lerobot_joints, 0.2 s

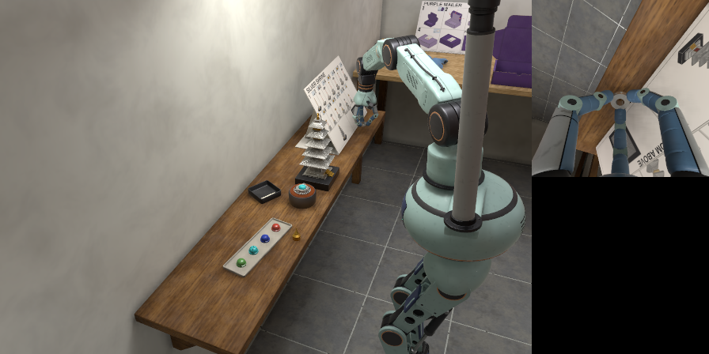R joints 54 69 50 5 58 -57, 384 -554 54, 0 0 -100, 100 0 0, 22, tips 0 -20 146, 17 9 146, -16 9 146. Torso joints 309. Base. Camera -70 1236 961, 39 -74 -54, -90 -44 -5
{"j1.pos": 54.1, "j2.pos": 68.9, "j3.pos": 50.0, "j4.pos": 5.2, "j5.pos": 57.9, "j6.pos": -57.0, "grip.pos": 16, "thumb_x.pos": 0.0, "thumb_y.pos": -20.1, "thumb_z.pos": 145.7, "index_x.pos": 17.1, "index_y.pos": 9.3, "index_z.pos": 145.9, "middle_x.pos": -15.8, "middle_y.pos": 8.9, "middle_z.pos": 145.9, "t1.pos": 308.7, "forward.pos": 0.0, "left.pos": 0.0, "turn_left.pos": 0.0}

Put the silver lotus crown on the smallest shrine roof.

{"j1.pos": 53.3, "j2.pos": 65.8, "j3.pos": 54.9, "j4.pos": 5.2, "j5.pos": 56.1, "j6.pos": -56.3, "grip.pos": 6, "thumb_x.pos": 0.0, "thumb_y.pos": -13.4, "thumb_z.pos": 142.7, "index_x.pos": 6.9, "index_y.pos": 4.4, "index_z.pos": 141.1, "middle_x.pos": -6.1, "middle_y.pos": 3.2, "middle_z.pos": 140.8, "t1.pos": 308.7, "forward.pos": 0.0, "left.pos": 0.0, "turn_left.pos": 0.0}
